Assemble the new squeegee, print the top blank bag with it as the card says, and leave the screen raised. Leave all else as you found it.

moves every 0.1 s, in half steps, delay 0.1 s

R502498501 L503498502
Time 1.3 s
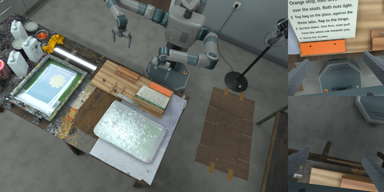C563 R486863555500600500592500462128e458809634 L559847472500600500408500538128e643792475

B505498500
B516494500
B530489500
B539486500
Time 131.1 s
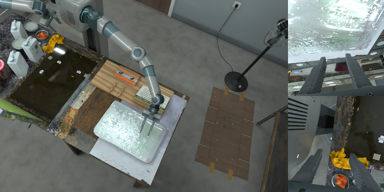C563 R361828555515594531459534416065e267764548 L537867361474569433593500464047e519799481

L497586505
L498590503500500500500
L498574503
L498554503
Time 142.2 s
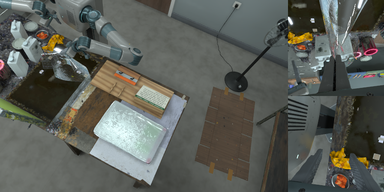C563 R361828555515594531459534416065e268764547 L386804477431569522469500405002e508793471

hold
hold
hold
hold
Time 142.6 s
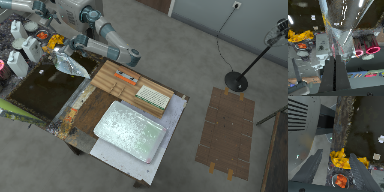C563 R361828555515594531459534416065e268764547 L384804479431569523469500405002e507792470

hold
hold
L502500501
hold
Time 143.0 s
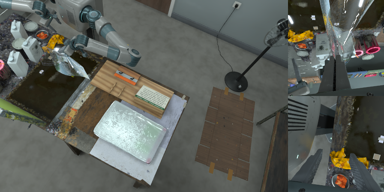C563 R361828555515594531459534416065e268764548 L384804479431569523469500405002e507793470

hold
hold
hold
hold
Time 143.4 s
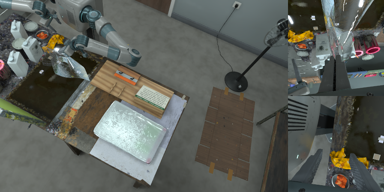C563 R361828555515594531459534416065e268764547 L385804479431569523469500405002e508793470

hold
L484516474
L465532445
L452546421
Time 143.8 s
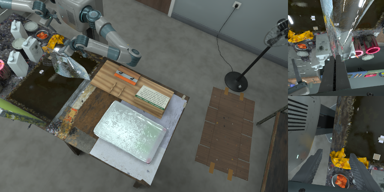C563 R361828555515594531459534416065e268764548 L383805477431569523469500405002e506794468

L448550413
L448552416
L448552421
L444554426
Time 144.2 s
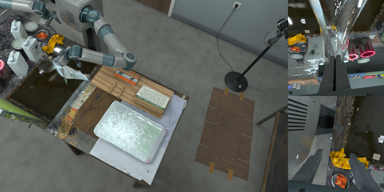C563 R361828555515594531459534416065e268764547 L375814462432569524468501405002e497798462

L441558426
L436560430e439526465
L435560432
L436562434
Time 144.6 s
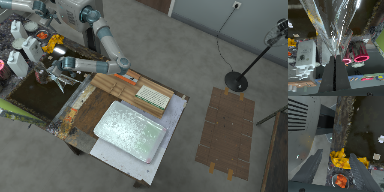C563 R361828555514594531459534416065e268764547 L364825449432569524468501405002e487803456

L436562434
L436562434
L436562434
L435562436
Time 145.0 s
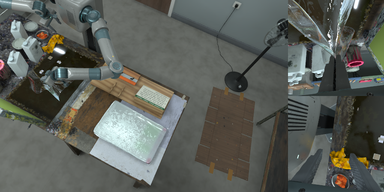C563 R361828555514594531459534416065e268764547 L353836437432569524468501405002e475809451

L435562436
L435562436
L435560436
L441562441
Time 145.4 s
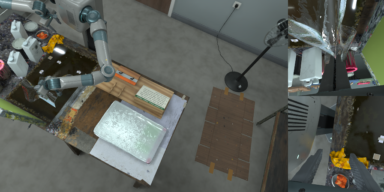C563 R361828555514594531459534416065e268764547 L342847425432569524468501405002e461815448

L449564451
L466570475
L485572497
L502574518
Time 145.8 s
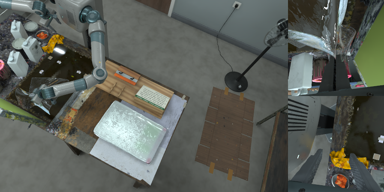C563 R361828555515594531459534416065e268763547 L334859418432569523469501405002e452821448

L513576531
L516578537
L516580537
L517580538e521532515
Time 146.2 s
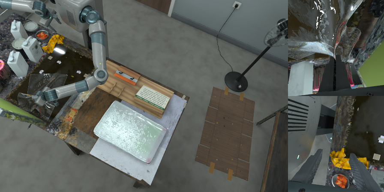C563 R361828555515594531459534416065e268764547 L336873422431569523469500405002e456827450

L516578537
L515572532
L510564524
L507556515
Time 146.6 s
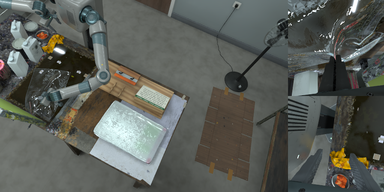C563 R361828555515594531459534416065e268764547 L338886428431569523469500405002e460832453

L502546508
L499530504
L501514503498500499500
L501502503
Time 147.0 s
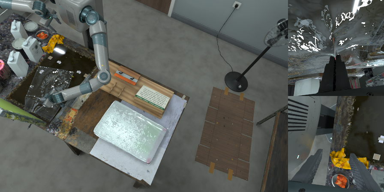C563 R361828555515594531459534416065e268764547 L339894429431569523469500405002e459835454

hold
hold
hold
hold
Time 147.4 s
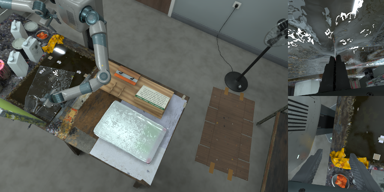C563 R361828555515594531459534416065e268764547 L339894429431569522469500405002e460835454

hold
hold
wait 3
R534522479492522497540 L499498504500500500538
R567544451485542494540 L499496504
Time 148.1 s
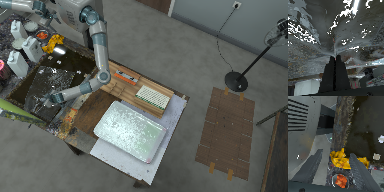C563 R362829554516594530457534416066e268764547 L339894429431569522469500405019e460835454

R588562427478560493540 L501484503
R589566416474564492531 L500466500
R579568409473570494500 L500438500
R567568403470572494500 L504422498501496498535
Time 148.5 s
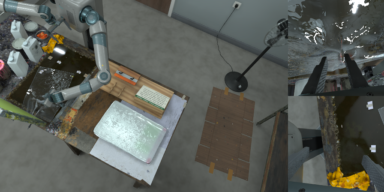C563 R377840540526596509430525433128e276763541 L339890429431569523469500405040e460833453

R549568396470576499500 L535438470503476488500
R534570390467580502500 L569470441510452475500
R514570391467584506500 L599496422516432470500
R495568397464588510500 L611504419520424467500
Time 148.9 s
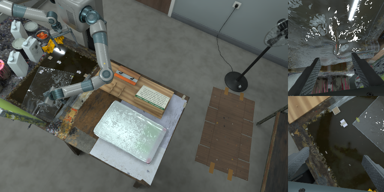C563 R384852522522596481406516469128e288762533 L348883421436576511491507401075e467825452

R470564412467590513500 L619502429524422468500
R452562428469590517500e593532449 L623494441529420469500
R434558448471590521500e598534453 L626490458534418472500
R429552466473584525500e595534456 L625482469539416475500
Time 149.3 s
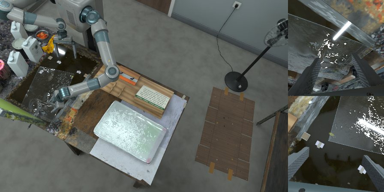C563 R377864508497591459402505519128e303767524 L369883409449586497540520411075e477818454

R446534483480560518500e568528471 L618476484542414481500
L609470492545412487500
L593462498547410496500
L579452501548410501500
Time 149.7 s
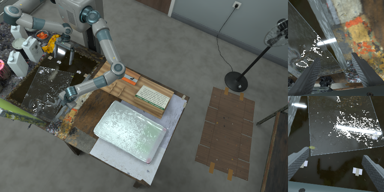C563 R370868506479587455410500543128e312770520 L389878406459591496580534450075e487812457

L564444498546410507500e544468520
L552438492546412514500
L539430478540412523500
L531424465539412529500
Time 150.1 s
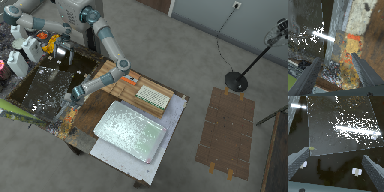C563 R370868506478587455410500543128e312770520 L399869405453588497588547508075e495806461

L525416449533410533500
L517416439532414534500
L486436447540430534500
L449460458551448535500
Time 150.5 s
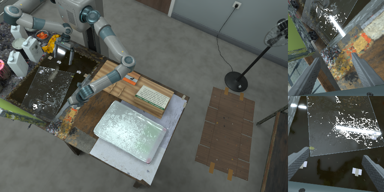C563 R370868506478587455410500543128e312770520 L402855395440579488561554558075e501804465

L421476463558462535500
L411478461561468535500
L410472458561470535500
L412462452561470535500
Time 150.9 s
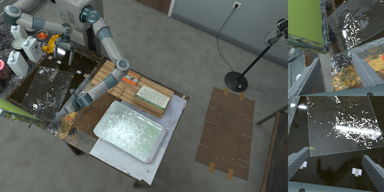C563 R370868506478587455410500544128e312770520 L387851388426567501535538586075e487809457

L416456442560468536500
L419452435560468536500
L426452428557470534500
L433452428552472531500
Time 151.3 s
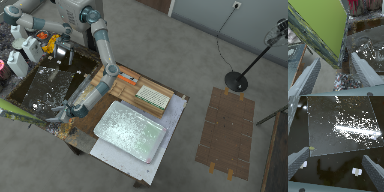C563 R370868506478587455410500543128e312770520 L374844377413549508513508599075e468813449

L449460441540478523500
L469474467524488514500
hold
hold
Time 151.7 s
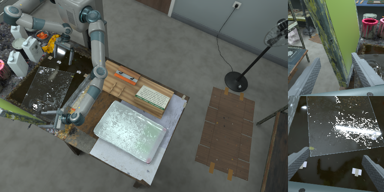C563 R370868506478587455410500543128e312770520 L367839368408537508505490599075e452812446

hold
hold
hold
R498500503
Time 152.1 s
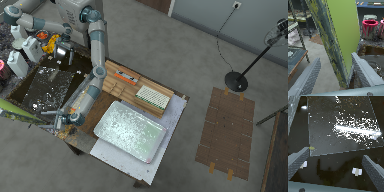C563 R370868506478587455410500543128e312770520 L367839368408537508504490599075e452812446

R498500503 L500496507
R498500503 L500496507
hold
hold
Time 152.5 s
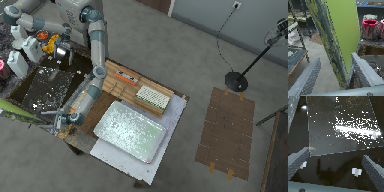C563 R370869506478587455410500543128e312770520 L367839369408537508504491599075e453812446

R480520491500494500500
R460542480500486500500
R444560472500480500500
R440566471500478500500e432534519
R440566471500476500500
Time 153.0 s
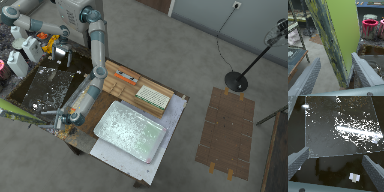C563 R364876502482587454407500536128e302776522 L367839368408537508504491599075e453812446

R441564469500476500500
R443564471500476500500
R444562472500478500500e439536526
R461554483e460534516
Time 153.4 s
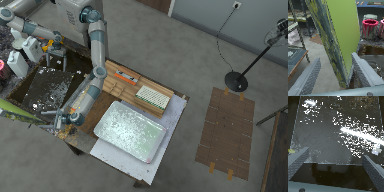C563 R354887496489587452403500522128e290782526 L367839368408537508504491599075e453812446

R480540491e485524504
R496528499498498499500
R502518501
R501510503
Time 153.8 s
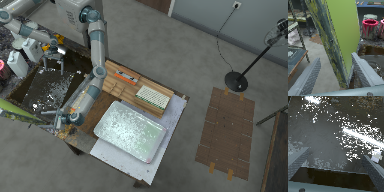C563 R350895494491587451402500518128e288786527 L367839368408537508504491599075e453812446

hold
hold
hold
hold
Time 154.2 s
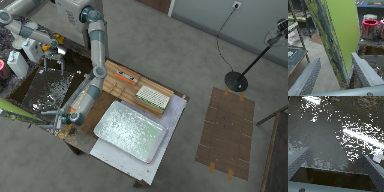C563 R350896494491587451402500518128e288786527 L367839368408537508504491599075e453812446

hold
R501502503
R507502505500502500500
R520502506500508500500
R533502508500514500500
R542502509500518500500
R545502509500518500500
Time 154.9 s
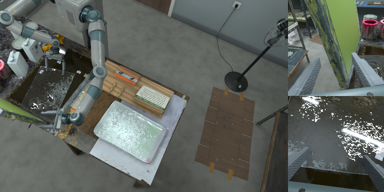C563 R353896495489587451403500523128e293789524 L367839369408537508504491599075e453812446

R545502509500518500500
R542502509500518500500
R542502509500518500500
R542502509500518500500
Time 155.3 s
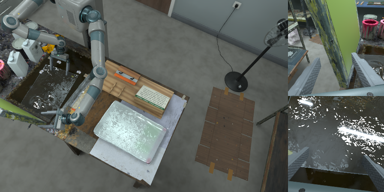C563 R361896496483586453406500533128e301793521 L367839369408537508504491599075e453812446

R545502509500516500500
R536502508500514500500
R522502507
R509502504
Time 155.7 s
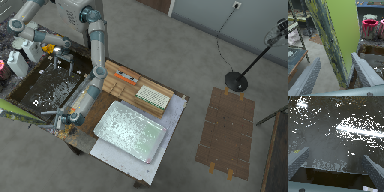C563 R368896497479586454409500542128e309797518 L367839368408537508504491599075e453812446

hold
hold
hold
hold
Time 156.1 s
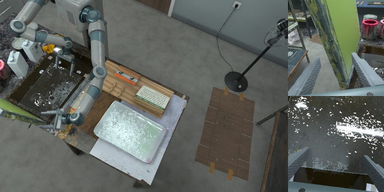C563 R368896497479586454409500543128e309797518 L367839369408537508504491599075e453812446

R500502507
R497500515500502500500
R496500524500504500500
R496502527
R496502524500504500500
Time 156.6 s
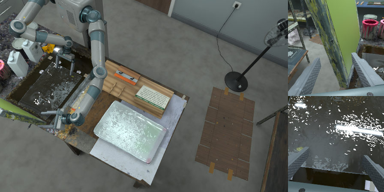C563 R368896500478586455410500544128e309798518 L367839368408537508504491599075e453812446

R499502516
hold
hold
hold
R499486504e485508504
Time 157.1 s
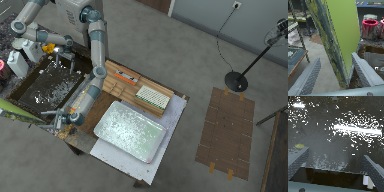C563 R368896502477586455411500545128e309798518 L367839368408537508504491599075e453812446

R502470508504496501490e473510508
R515446527512472503460
R532428553522446507460
R538416572528426512475
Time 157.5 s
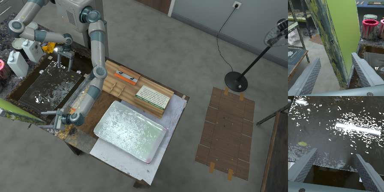C563 R370888505482589458405496532080e306796519 L367839368408537508504491599075e453812446

R532410580531420519500 L497498508
R520404581530418523500e502380511 L476506507
R508400581529418525500e504374519 L451516508
R495396574525418527500e501372527 L433524510
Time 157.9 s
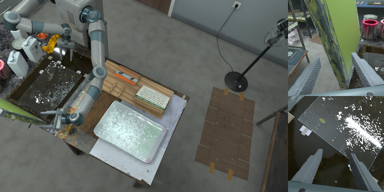C563 R374872519489594467403483483065e307776520 L364840369408537508504491599075e451813446

R484394566521418529500 L430526510
R477388555516418533500 L437522510
R477384545512418535500 L450518509500498500477
R476380532507420536500 L468510507
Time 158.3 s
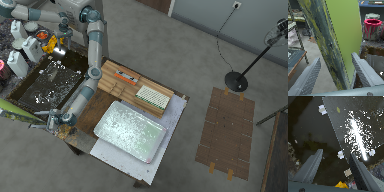C563 R371854528487595471428471438065e307755527 L353845369408537507504491599057e443815445

R475384522504424534500
R481416514500446524500e486430546
Re489464527
R497486505
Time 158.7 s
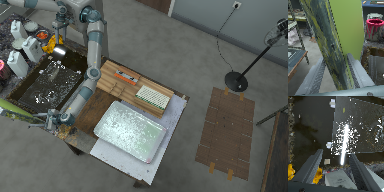C563 R368838531483593466459462417065e305741535 L351846369407537506503490599053e442816445

hold
hold
hold
hold
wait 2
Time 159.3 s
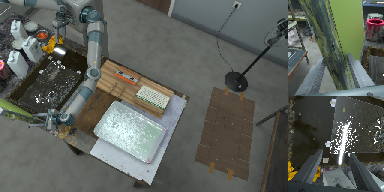C563 R368838531483593466459462417065e306740535 L351846369408537506503490599052e442816445

hold
R495494521512500493500 L500490517494504501500
R491488535525500488500 L505484525491506503497
R484482548534500482500 L510476538483510508500
R484482552537500482500 L515470549478514511500
R486482553537500482500 L525464566471518514500
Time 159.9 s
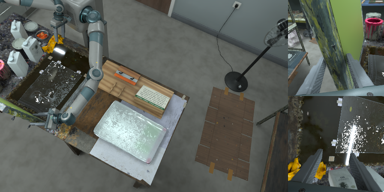C563 R366836536489597480457477413065e293745539 L352845372407536507506496600050e451818447

R487480551536500483500 L532464577465520515500
R487480551536500483500 L539466585461522515500e592514524
R487480551537500482500 L542476587459522513497
R486480549537500482500 L543484590458520512500
